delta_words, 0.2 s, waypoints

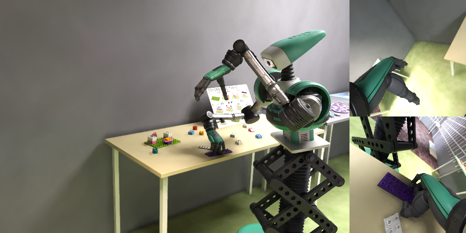R 254 684 1834, -1 100 0, 49 0 -87, 26, tips 16 19 107, 16 76 107, 6 44 66, -10 40 59, -21 40 53. L 153 264 1353, 0 100 0, 100 0 9, 96, tips 15 12 123, 21 -106 124, 4 -106 125, -13 -107 122, -28 -104 102. Base. Camera 1428, 0 25 97, 100 -2 0

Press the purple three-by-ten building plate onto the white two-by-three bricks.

R up 4 close 15t501512497i502487497m500500497r500501498l500501498 L right 0 B500500500
